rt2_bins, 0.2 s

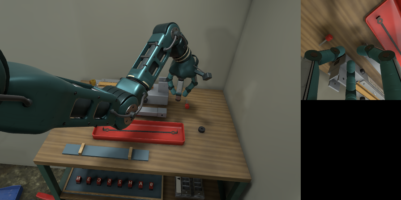R 524 -330 109, 1 0 -100, -28 96 0, 28, tips 0 -22 152, 19 11 152, -19 11 152. Base. Camera -88 -204 574, 78 -3 -63, 0 -100 4

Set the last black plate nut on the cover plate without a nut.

0 106 103 114 128 128 127 207 128 128 128 128 128 128 128 128 128 128 128 128
